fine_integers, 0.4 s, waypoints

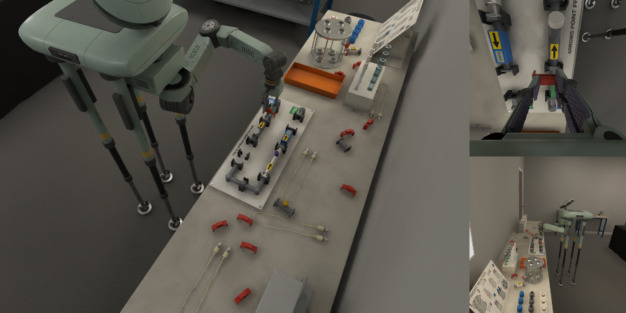R 544 231 129, 1 1 -100, -100 7 -1, 27. Base. Camera 805 -709 1080, -25 53 -81, 91 41 -1
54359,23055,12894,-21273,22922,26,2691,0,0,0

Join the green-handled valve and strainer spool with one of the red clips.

52874,22949,10380,-21356,22996,54,43,-1,6,-1
